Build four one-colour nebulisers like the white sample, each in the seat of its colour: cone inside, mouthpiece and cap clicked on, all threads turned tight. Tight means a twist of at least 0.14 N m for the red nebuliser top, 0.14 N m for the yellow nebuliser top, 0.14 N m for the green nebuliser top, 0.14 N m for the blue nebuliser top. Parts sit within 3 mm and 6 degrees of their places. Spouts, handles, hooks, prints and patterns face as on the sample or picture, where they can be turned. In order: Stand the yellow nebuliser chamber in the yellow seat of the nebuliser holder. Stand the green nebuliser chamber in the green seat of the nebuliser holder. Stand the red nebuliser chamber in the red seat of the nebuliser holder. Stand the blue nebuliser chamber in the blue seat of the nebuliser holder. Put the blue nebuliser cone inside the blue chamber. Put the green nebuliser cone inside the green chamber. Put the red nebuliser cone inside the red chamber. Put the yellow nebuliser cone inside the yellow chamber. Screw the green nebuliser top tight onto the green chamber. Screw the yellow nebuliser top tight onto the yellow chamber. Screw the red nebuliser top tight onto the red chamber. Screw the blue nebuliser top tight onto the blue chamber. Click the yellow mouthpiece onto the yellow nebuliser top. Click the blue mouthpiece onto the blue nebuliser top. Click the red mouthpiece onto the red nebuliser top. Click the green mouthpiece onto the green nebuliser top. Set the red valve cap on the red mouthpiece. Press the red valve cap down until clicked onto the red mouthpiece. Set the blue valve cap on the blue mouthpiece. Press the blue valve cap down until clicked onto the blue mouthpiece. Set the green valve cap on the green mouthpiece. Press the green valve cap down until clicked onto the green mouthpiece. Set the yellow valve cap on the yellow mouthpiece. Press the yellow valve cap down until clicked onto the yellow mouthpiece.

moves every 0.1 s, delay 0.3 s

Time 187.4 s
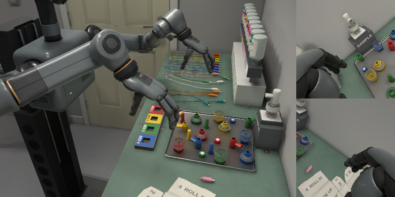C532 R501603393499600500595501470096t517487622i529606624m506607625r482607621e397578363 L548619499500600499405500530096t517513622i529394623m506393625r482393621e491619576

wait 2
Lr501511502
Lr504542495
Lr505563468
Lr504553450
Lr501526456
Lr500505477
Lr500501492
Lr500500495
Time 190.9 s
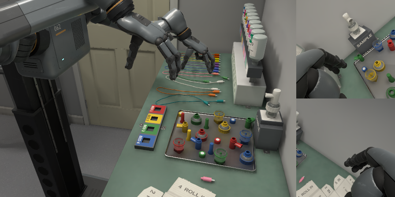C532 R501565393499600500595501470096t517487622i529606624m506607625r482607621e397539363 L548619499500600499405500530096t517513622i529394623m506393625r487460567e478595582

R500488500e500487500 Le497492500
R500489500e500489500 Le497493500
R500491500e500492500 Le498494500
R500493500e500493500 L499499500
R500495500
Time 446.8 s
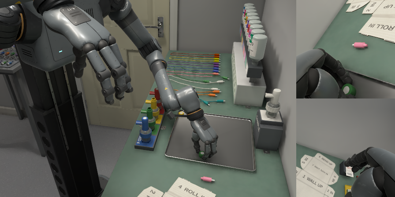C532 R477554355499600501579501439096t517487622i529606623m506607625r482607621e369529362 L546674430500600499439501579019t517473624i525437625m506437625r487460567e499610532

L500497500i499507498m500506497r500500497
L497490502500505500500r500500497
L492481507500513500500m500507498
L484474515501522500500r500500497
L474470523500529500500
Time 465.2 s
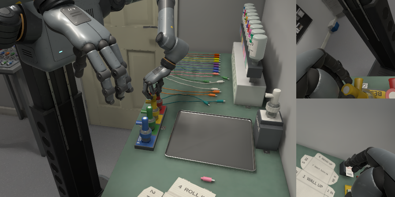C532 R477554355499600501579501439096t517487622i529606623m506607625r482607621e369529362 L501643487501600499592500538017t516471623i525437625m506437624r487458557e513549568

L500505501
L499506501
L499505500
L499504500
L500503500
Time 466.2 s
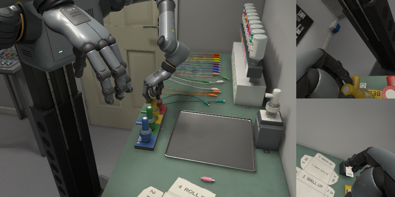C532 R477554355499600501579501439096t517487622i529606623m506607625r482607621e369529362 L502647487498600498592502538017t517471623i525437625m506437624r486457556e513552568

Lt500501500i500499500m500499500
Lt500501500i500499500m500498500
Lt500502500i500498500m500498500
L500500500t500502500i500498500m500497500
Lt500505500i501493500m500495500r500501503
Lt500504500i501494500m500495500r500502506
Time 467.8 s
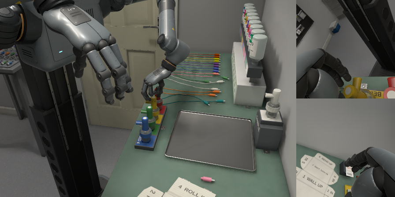C532 R477554355499600501579501439096t517487622i529606623m506607625r482607621e369529362 L501644487498600498592502538032t516477623i526429625m506429624r487460567e513549568

L500497497
L500499498500501499500
hold
hold
Lt500499500i500502500m500501500
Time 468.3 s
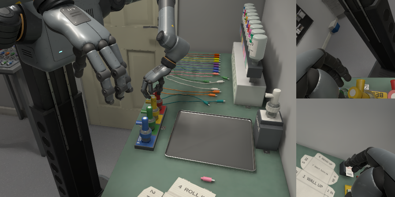C532 R477554355499600501579501439096t517487622i529606623m506607625r482607621e369529362 L502642486500600499592501538032t516477623i526429625m506429624r487460567e513548568

Lt500495500i499506500m500504500
hold
Lt500496500i499506500m500504500
Lt500496500i499506499m500504500
Li499506499m500504500
Lt500496500i499506500m500504500
Lt500496500m500505500
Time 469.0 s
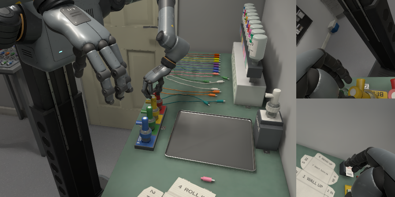C532 R477554355499600501579501439096t517487622i529606624m506607625r482607621e369529362 L502642486500600499593500538022t516473623i525435625m506433624r487460567e513548568

Lt500496500i500504500m500505500
Lt500496500i499506500m500505500
Lt500496500m500505500
Lt500496500i500505500m500505500
Lt500496500m500505500
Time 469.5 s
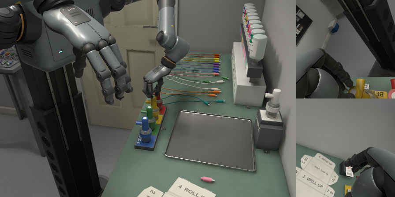C532 R477554355499600501579501439096t517487622i529606623m506607625r482607621e369529362 L502642486500600499593500538009t517467623i524443625m506440624r487460567e513548568

Lt500495500m500505500
Lt500495500m500503500
L500502500t500499500m500501500
L500505500t501494498i500504499m500503499r500500499
L500506501t501496498i500503499m500502499r500500497
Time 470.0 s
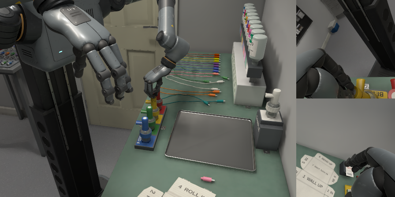C532 R477554355499600501579501439096t517487622i529606623m506607625r482607621e369529362 L502642486500600499593500538000t516461624i524448625m506448625r487460567e513548568

L500506501t501491497i500505498m500504498
L500508501r500500497
L500510501t502486495i499507497m500506497r500500497
L501511501t502485495i499508497r500500497
L501512501r500500497
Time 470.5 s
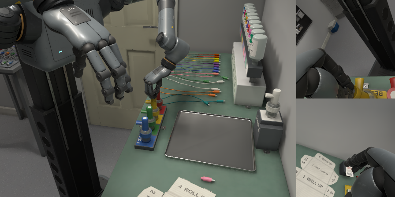C532 R476554355500600501579501439096t517487622i529606623m506607625r482607621e369529362 L502643486500600498593501538000t516460623i524449625m506450624r487460564e513550567

L501513501r500500497
hold
L501514501t502486495i499507497r500499498
L501514501500499501500
hold
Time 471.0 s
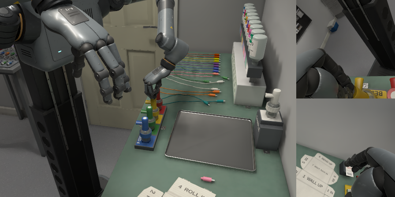C532 R476554355500600501579501439096t517487622i529606623m506607625r482607621e369529362 L501643486501600499593500538000t516459623i524450625m506451623r487460559e513550567

Lr500499499
hold
L501509501t502493497i500500499m500498500r500499500
L500502501t501515501i502481502m500478503r500501504
L500497500t501535501i503463501m500462502r500500507
L500493500t500541501i503466501r500501505
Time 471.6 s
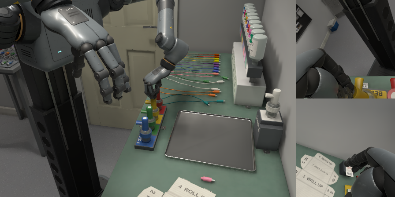C532 R476554355500600501579501439096t517487622i529606623m506607625r482607621e369529362 L501643486501600500592499538000t516459623i524449625m506451624r487458557e513550567

L502487501t500529499i503470497m500468497r500501505
L506480501t500513499i501487498m500486498r500501504
L513474502i501495499m500495499r500501503
L520469504
L524466505
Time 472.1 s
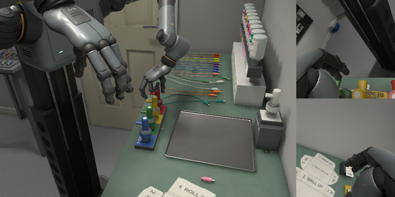C532 R477554355499600501579501439096t517487622i529606623m506607625r482607621e369529362 L502639487500600499592500538071t517497624i528409625m506408625r487459565e513547568

L525466505
L526467505
L527467505
L523473504
L518483504
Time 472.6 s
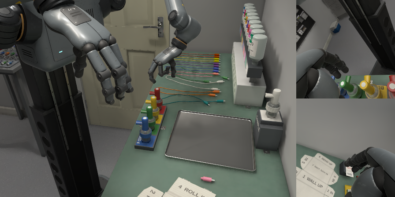C532 R477554355499600501579501439096t517487622i529606623m506607625r482607621e369529362 L515619489500600499592500538075t517499624i528408624m506407624r487460567e509529567

L512492503
L505497501
hold
hold
hold
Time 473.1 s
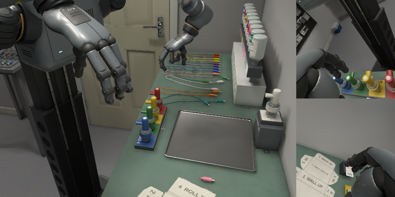C532 R477554355499600501579501439096t517487622i529606623m506607625r482607621e369529362 L523611491500600499592501538075t517499624i528408624m506407624r487460567e508525567

hold
hold
hold
hold
hold
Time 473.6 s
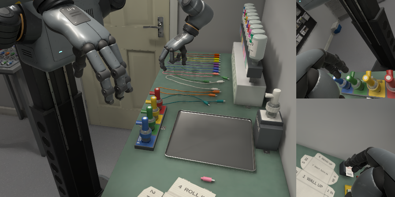C532 R477554355499600501579501439096t517487622i529606623m506607625r482607621e369529362 L523611491500600499592500538075t517499624i528408624m506407624r487460567e508526567

hold
hold
hold
hold
hold
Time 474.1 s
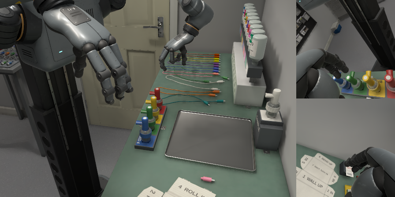C532 R477554355499600501579501439096t517487622i529606623m506607625r482607621e369529362 L523611491500600499592500538075t517499624i528408624m506407624r487460567e508526567

done
